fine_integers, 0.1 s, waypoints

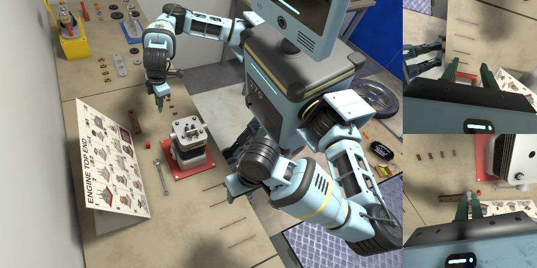R 491 -138 218, 0 1 -100, -14 99 1, 9. L 401 330 278, 0 0 -100, 100 1 0, 50. Base. Camera 653 502 920, -30 -51 -81, -91 40 8
49137,-13838,21772,-2136,31325,103,891,40071,32962,27822,-22091,-22321,31,5028,0,0,0

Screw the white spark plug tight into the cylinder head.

45089,-6916,26067,-7501,30565,116,0,40066,32900,27826,-22148,-22313,181,5028,-29,0,0
